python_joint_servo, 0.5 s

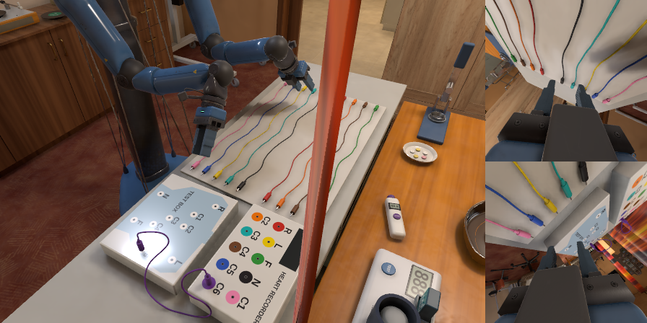R joints -24 24 82 -46 -101 -63, 599 -152 105, 30 -63 -71, 89 -9 45, 43. L joints 2 17 94 -37 -97 -85, 564 363 94, 14 61 -78, -93 -18 -31, 43. Torso joints 682. Base. Camera 1186 -549 677, -55 52 -66, 70 72 -1
right.servo_j([-0.425, 0.421, 1.438, -0.794, -1.766, -1.092])
right.gripper.move(0.043)
left.servo_j([0.027, 0.297, 1.640, -0.654, -1.702, -1.476])
left.gripper.move(0.043)
torso.move(0.682)
base.move(0.000, 0.000, 0.000)

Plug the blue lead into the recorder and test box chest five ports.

right.servo_j([-0.504, 0.475, 1.136, -0.918, -1.743, -1.357])
left.servo_j([0.115, 0.187, 1.568, -0.907, -1.720, -1.606])
